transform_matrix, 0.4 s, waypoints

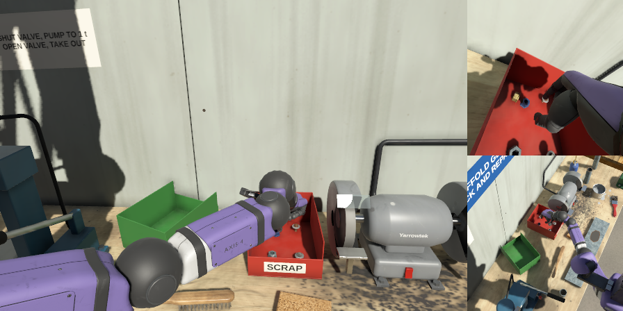R 642 -465 69, 17 4 -99, 92 -37 14, 16, tips 15 23 122, 15 72 123, 7 36 87, -8 31 78, -18 32 70. Camera -98 -435 570, 92 12 -37, 12 -99 -5
matrix: 0.356 0.920 0.167 0.642 0.929 -0.367 0.043 -0.465 0.100 0.140 -0.985 0.069; gripper: 0.016; thumb: 0.015 0.023 0.122; index: 0.015 0.072 0.123; middle: 0.007 0.036 0.087; ring: -0.008 0.031 0.078; little: -0.018 0.032 0.070

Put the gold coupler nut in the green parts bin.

matrix: 0.355 0.920 0.168 0.641 0.929 -0.366 0.043 -0.465 0.101 0.141 -0.985 0.048; middle: 0.006 0.036 0.087; ring: -0.008 0.031 0.077
